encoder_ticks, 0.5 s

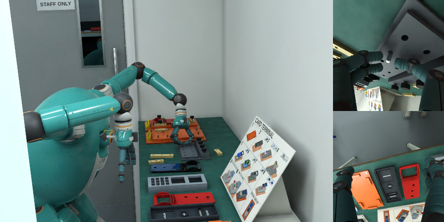R joints 121 120 -79 134 114 -93 -49, 326 -368 171, 0 1 -100, 0 100 1, 126, tips 0 -75 146, 12 74 147, -12 74 147. L joints 125 97 -120 111 -52 45 54, 465 290 27, 9 -48 -87, 79 57 -23, 18, tips 0 18 129, 12 -17 130, -12 -16 130. Torso joints 384. Base. Camera 640 -1674 720, -12 96 -25, 99 12 -4
3428,3415,1153,3568,3341,992,1493,126,0,-75,146,12,74,147,-12,74,147,3471,3157,688,3312,1454,2557,2659,18,0,18,129,12,-17,130,-12,-16,130,384,0,0,2048

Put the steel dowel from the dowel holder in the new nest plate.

3428,3414,1153,3567,3341,992,1493,126,0,-75,146,12,74,147,-12,74,147,3501,3177,727,3288,1464,2669,2609,18,0,19,129,12,-17,130,-12,-17,130,384,0,0,2048
